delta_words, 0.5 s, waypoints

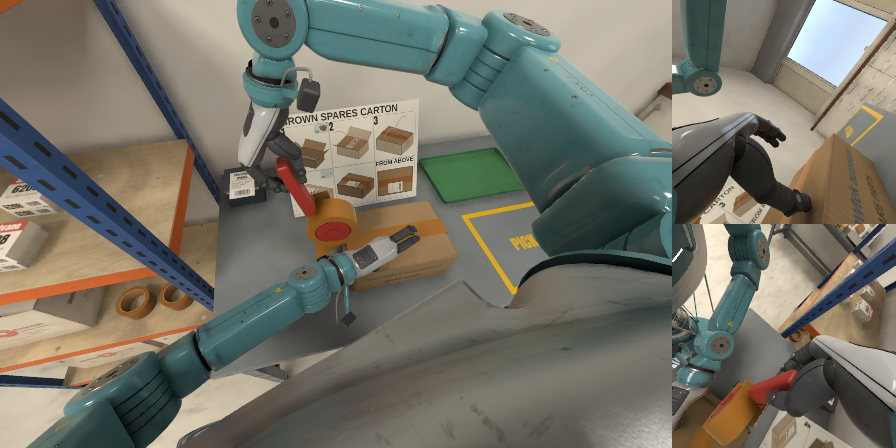R -76 300 300, 41 91 7, -89 41 -18, 16, tips 17 30 124, 19 61 124, 4 61 124. L 138 490 273, 58 65 49, -63 74 -24, 84, tips 13 1 123, 21 -97 125, 4 -98 125. Base. Head -29 55. Camera 643, 0 82 58, 100 0 0

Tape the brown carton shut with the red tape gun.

R left 40 down 12 near 8 tipaway 3 ccw 1 tipright 13 close 16t503533486i500481492m501491496 L left 3 down 7 tipnear 1 open 12t504515496i500500500m499500500 B500500500 E500500
